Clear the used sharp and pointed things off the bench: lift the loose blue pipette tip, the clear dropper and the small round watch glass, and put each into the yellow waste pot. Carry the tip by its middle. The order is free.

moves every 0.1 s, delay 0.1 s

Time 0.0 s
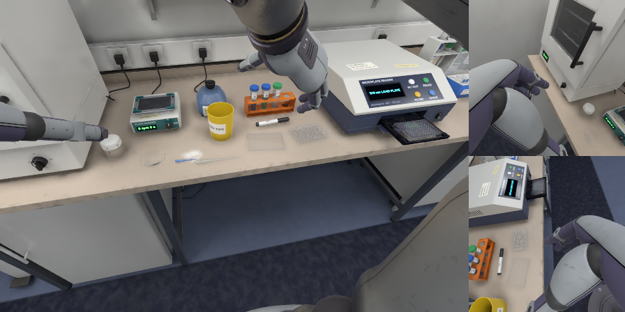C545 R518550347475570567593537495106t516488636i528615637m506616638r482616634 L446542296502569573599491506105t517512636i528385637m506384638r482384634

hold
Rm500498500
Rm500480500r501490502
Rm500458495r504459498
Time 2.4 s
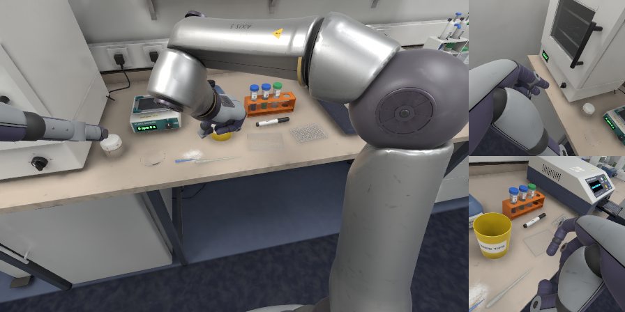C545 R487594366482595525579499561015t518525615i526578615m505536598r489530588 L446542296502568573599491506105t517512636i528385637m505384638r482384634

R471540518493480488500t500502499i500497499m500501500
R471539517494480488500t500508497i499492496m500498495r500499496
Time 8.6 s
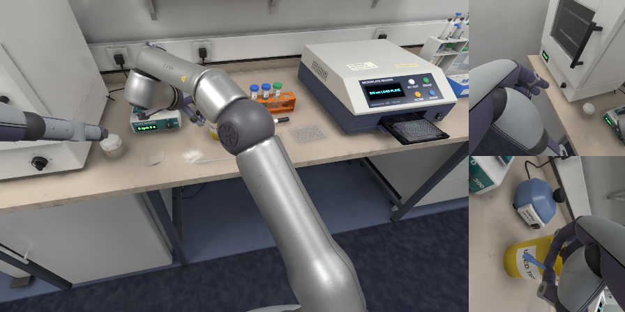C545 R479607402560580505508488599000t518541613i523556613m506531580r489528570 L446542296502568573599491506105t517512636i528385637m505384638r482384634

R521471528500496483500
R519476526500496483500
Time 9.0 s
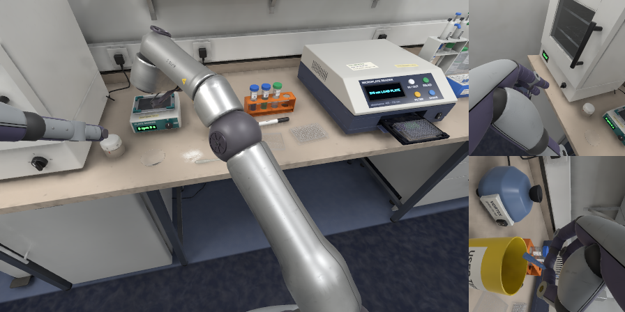C545 R488596413577563507501487599000t518541613i523556613m505531580r489528570 L446542296502569573599491506105t517512636i528385637m505384638r482384634

R503517504501499494500
R500513501
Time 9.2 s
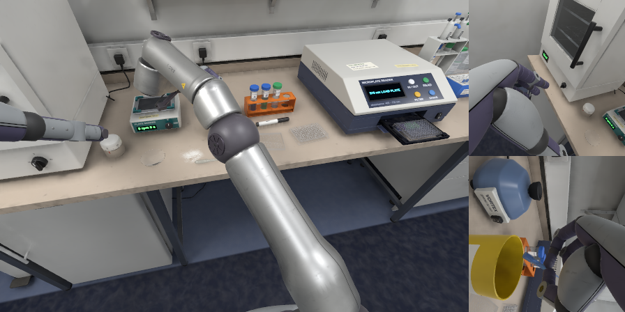C545 R489599414580559508500487599000t518541613i523556613m505531580r489528570 L446542296502569573599491506105t517512636i528385637m505384638r482384634

R500504500500499499500
hold
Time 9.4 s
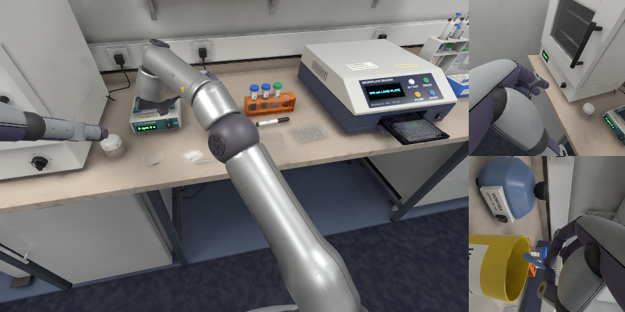C545 R489600414581559509499487599000t518541613i523556613m505531580r489528570 L446542296502569573599491506105t517512636i528385637m506384638r482384634

hold
R499506499i500497499m500501499
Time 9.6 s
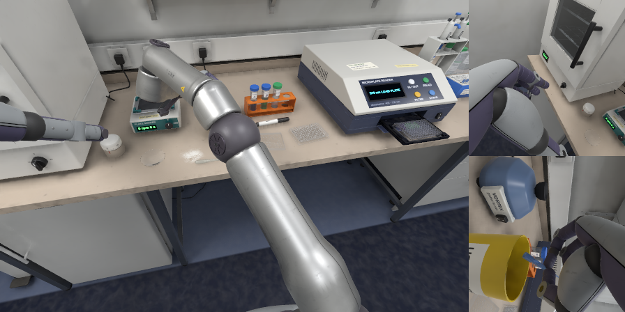C545 R489600414581558509499487599000t518541613i523556613m505531580r489528570 L446542296502569573599491506105t517512636i528385637m506384638r482384634

R500511498
R500513498501500500500
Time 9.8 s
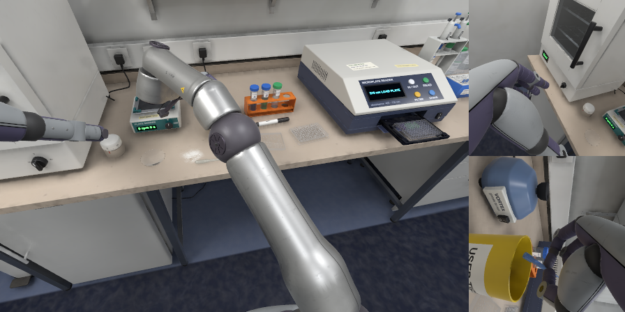C545 R489603414581558509498487599000t518541613i523556614m506532579r489528570 L446542296502569573599491506105t517512636i528385637m505384638r482384634

R500512498501501501500
R500507499
